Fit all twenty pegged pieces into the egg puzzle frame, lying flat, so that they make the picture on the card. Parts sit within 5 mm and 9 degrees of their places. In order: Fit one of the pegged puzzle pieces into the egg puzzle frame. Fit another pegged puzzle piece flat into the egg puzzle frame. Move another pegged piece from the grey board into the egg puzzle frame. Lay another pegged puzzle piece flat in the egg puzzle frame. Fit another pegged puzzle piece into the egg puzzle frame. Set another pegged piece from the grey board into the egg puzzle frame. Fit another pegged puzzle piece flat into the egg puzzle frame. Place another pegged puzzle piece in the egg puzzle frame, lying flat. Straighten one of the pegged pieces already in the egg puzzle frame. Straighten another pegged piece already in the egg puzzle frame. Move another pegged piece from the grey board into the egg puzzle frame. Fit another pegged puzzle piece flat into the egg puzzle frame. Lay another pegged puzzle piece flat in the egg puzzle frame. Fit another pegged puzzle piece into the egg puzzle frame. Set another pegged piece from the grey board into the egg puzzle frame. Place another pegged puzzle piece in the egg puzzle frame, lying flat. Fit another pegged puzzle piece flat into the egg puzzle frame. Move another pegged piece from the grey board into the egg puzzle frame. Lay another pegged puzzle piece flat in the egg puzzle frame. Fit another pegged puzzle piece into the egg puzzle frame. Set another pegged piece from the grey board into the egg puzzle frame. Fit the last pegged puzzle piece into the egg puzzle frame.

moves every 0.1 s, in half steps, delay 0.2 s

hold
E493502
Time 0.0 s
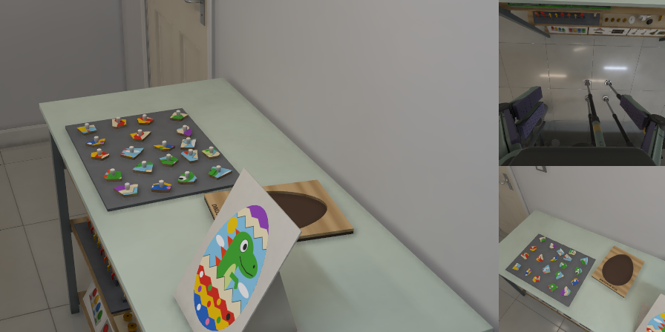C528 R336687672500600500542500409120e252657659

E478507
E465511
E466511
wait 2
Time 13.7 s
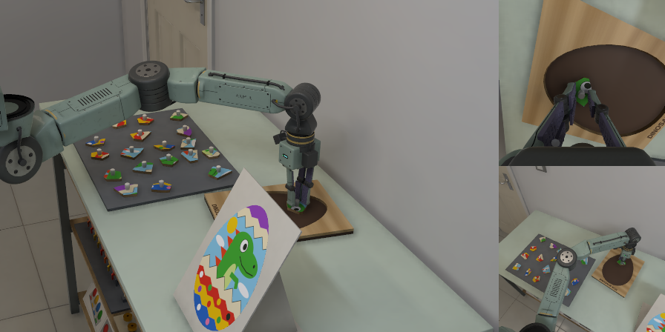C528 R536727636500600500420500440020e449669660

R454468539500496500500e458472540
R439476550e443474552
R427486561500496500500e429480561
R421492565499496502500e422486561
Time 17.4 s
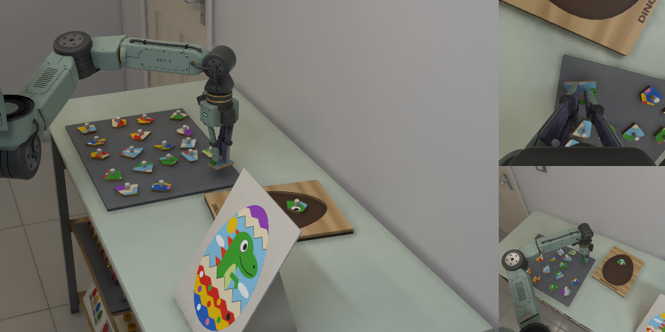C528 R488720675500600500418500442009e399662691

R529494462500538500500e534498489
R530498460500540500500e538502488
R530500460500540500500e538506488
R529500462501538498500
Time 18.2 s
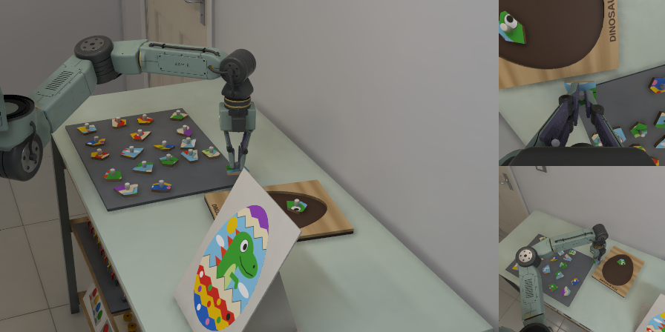C528 R500717659500600500400500494009e413663686

R530500460500538500500e537500481
R529500462501538498500e537504481
R531500460499538497500e537510481
R530500460498538499500e535504479
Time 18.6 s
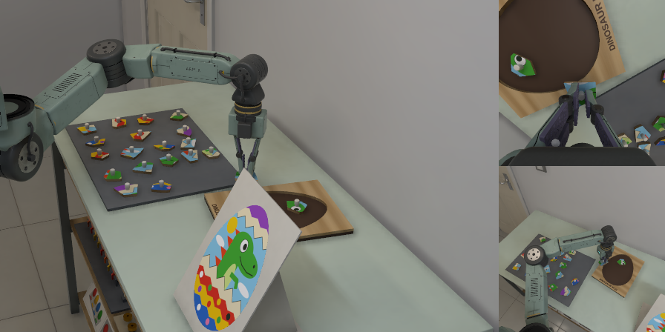C528 R506717651499600500402499521009e421664683

R530500460500540500500
R530500460500540500500
R530500460501538498500
R530500460501538498500
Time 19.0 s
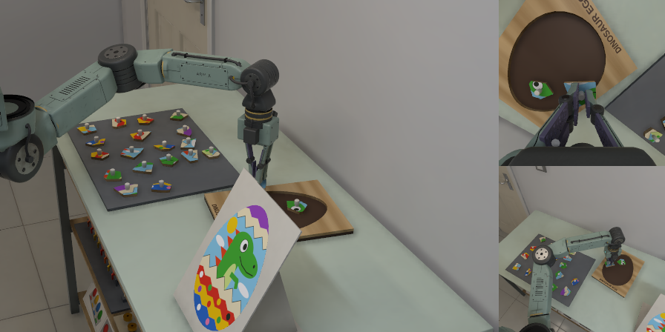C528 R512717643500600500412500548009e429665678

R530500460500538500500
R529500462500538500500e536504471
R530500460500538500500e532498469
R530500460501538498500
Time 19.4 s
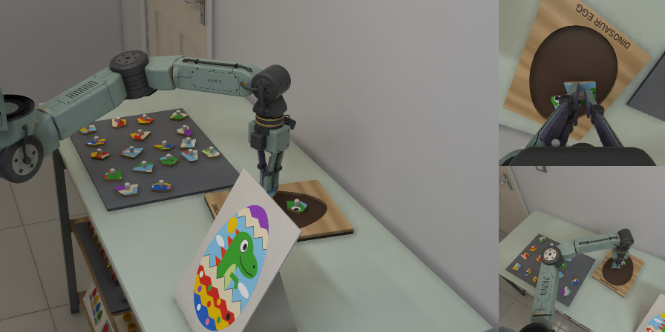C528 R518717634500600500428500570009e436667673

R529500462501538498500
R530500460498538499500
R530500460500538500500
R528502463500538500500
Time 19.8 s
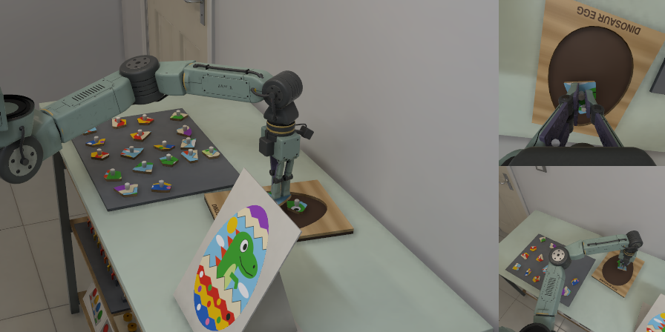C528 R525717626500600500450500587009e443668666

R525504467501538498500e526500469
R520508473501538498500e520500475
R516510478500538500500e516502478
R512514485498530499500
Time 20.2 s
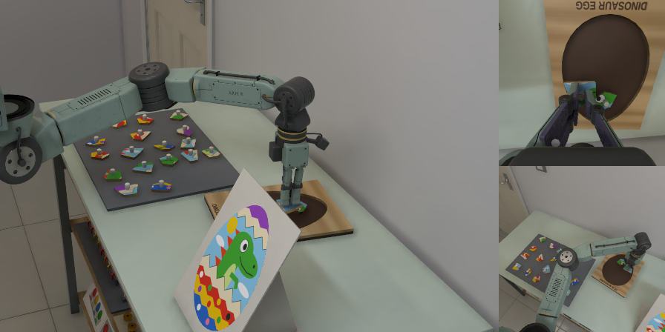C528 R530718619500600500475500597009e449669659

R507516492498520499500
R501514496
R501510498
R500506500
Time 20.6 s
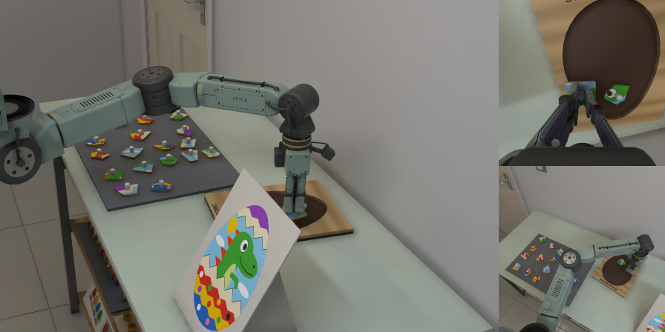C528 R532720616500600499493501600009e452670656

R500502500500500500500
hold
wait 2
R500516500500496500500
R499530502502490501500
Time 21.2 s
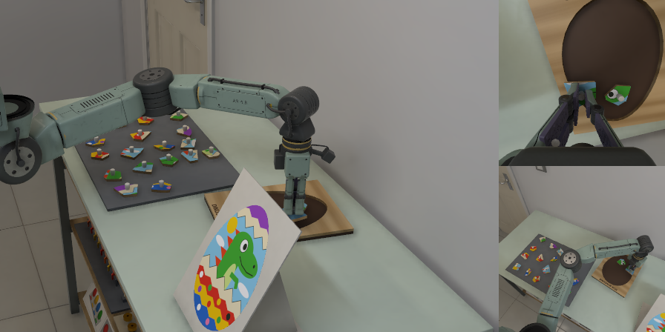C528 R532722616500600499495501600009e452671656

R499534502
R500524500
R500516500
R500512500500500500511
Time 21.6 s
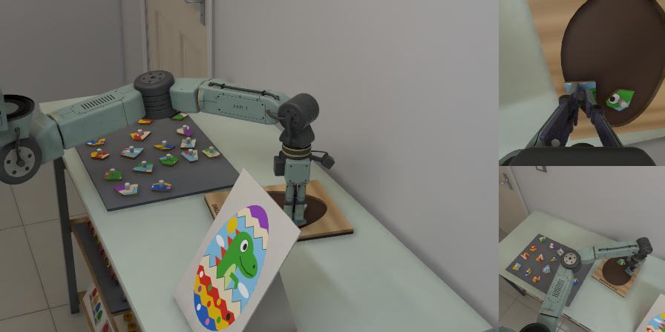C528 R532726616500600500490500600009e452673657

hold
hold
R500500500
hold
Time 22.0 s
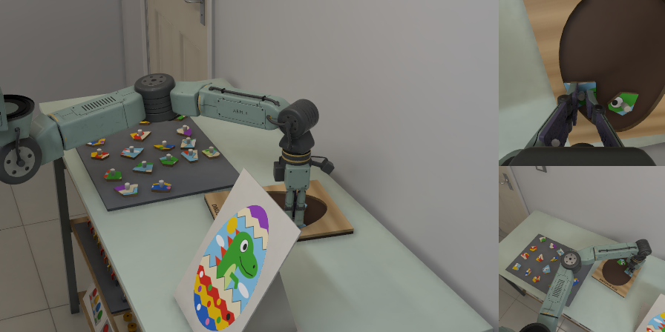C528 R532729616500600500490500600012e452675657

hold
R500480500
R497460501498498499508
R483450506500494500500e485470512
R466456517500490500500e473470528
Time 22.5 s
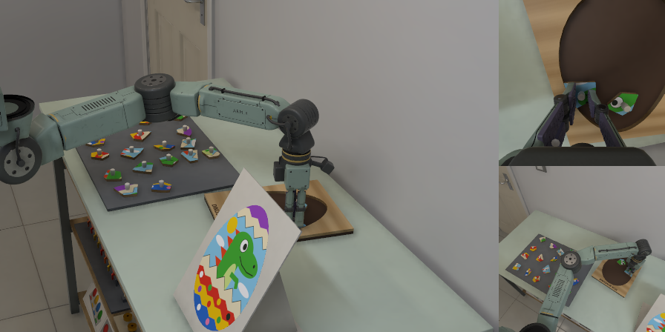C528 R532728616500600500490500600020e452675657

R447466530500486500500e458474546
R429476538500486500500
R411486544500484500500
R404494548499484502500
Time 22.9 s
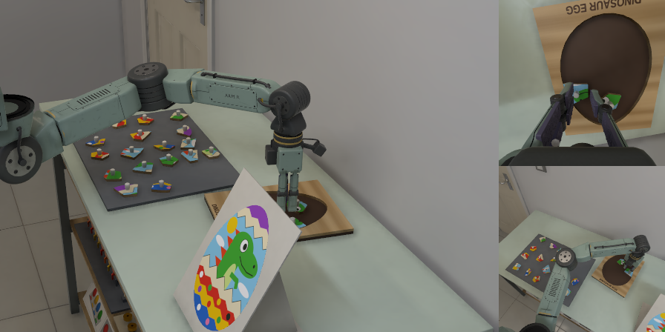C528 R526719619500600500484500599028e447669662

R401498551499484502500e413494569
R401500551499486502500e412494562
R396500552499486502500e404496559
R401500549499486502500e405500551
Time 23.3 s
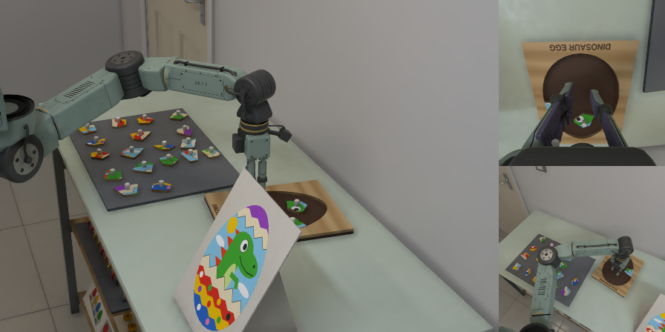C528 R507717629501600500473500596028e431668677

R401500551499484502500e401502545
R398500552499484504500e396504539
R398500552499484502500e392506533
R399502550499484502500e388508527
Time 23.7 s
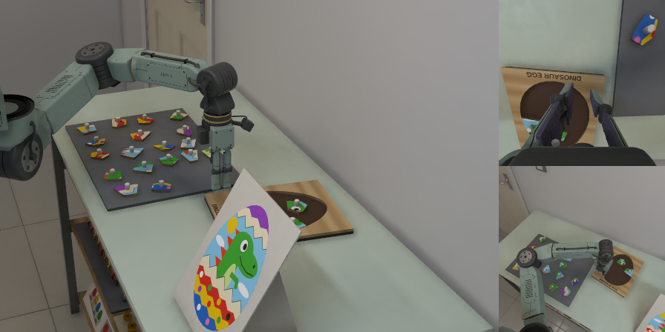C528 R486717639501600500463500593028e411667688

R404502548499486502500e393508519
R414506543499486502500e400508511
R429510536499486502500
R447514528499486502500
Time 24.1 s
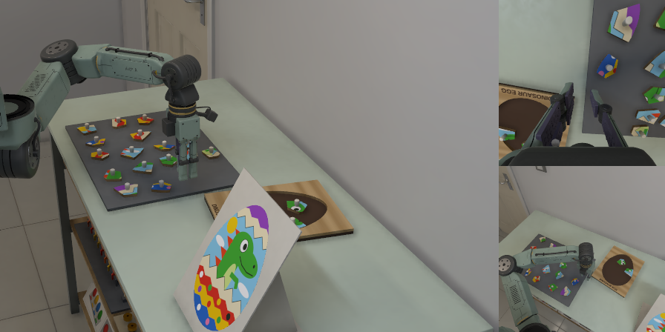C528 R466717649501600500453501588028e388669694

R463518519501488503500
R479518511501492503500
R490516505
R497510503
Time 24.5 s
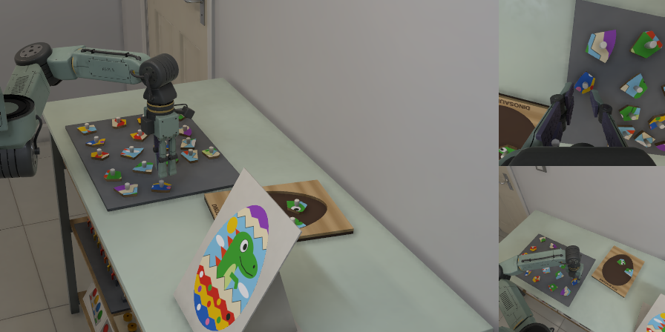C528 R454720655501600500445501583028e373671695

hold
hold
hold
R500516500
R500530500
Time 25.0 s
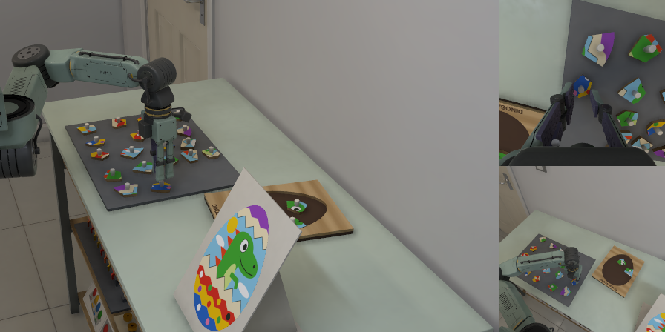C528 R453722656500600500444500583028e372673695

R499532502
R500524500500500500472e497508501
R500516500e496500501
R500510500
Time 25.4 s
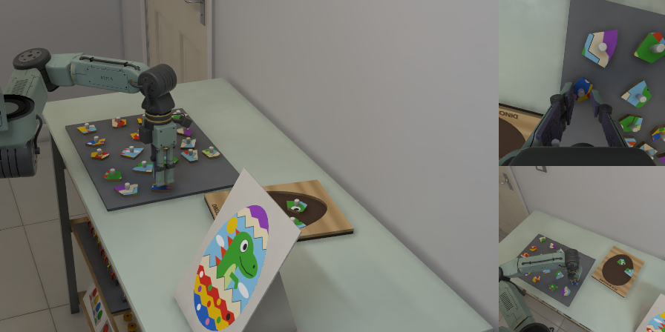C528 R453726656500600500444500583028e372675695

hold
hold
hold
hold
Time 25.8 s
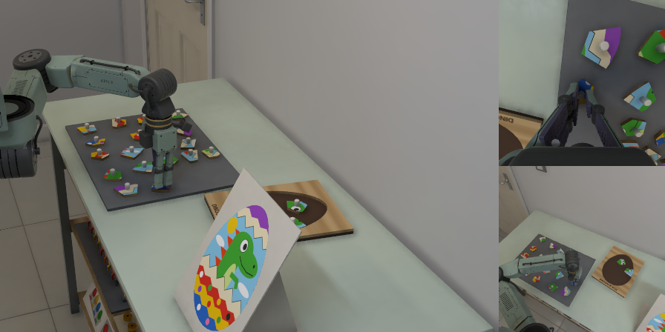C528 R453729656499600500444500583010e372675695

hold
R500482500
R503462499500502500500
R512454491500514500500
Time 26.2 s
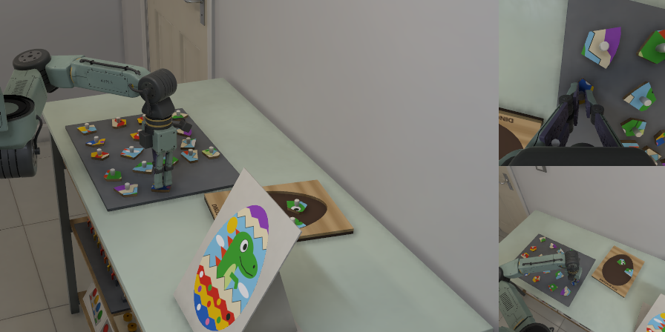C528 R453729656500600500444500583009e372675695

R521460482500528500500
R537468473500536500500e551484499
R548476467500540500500e565486498
R557486459500540500500e579490495
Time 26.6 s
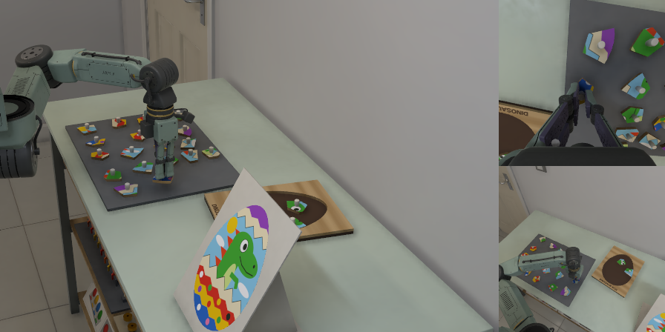C528 R455721655500600500452500588009e375673695

R564494453500540500500e584496492
R566498452501540498500e588500487
R567500450499542497500e585504484
R566500452498542499500e582506481
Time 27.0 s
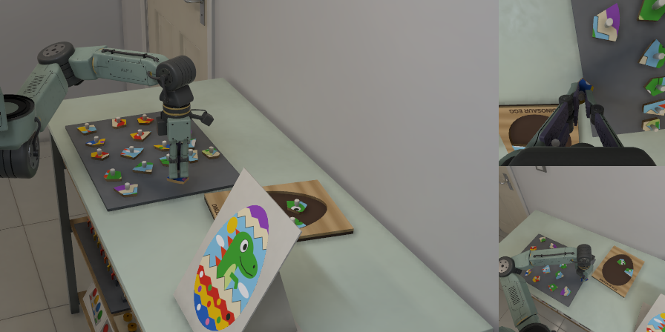C528 R466717647499600500479500598009e391670694

R566502452498540499500e582502474
R566502452501540498500
R566500454501540498500
R561500454501540498500
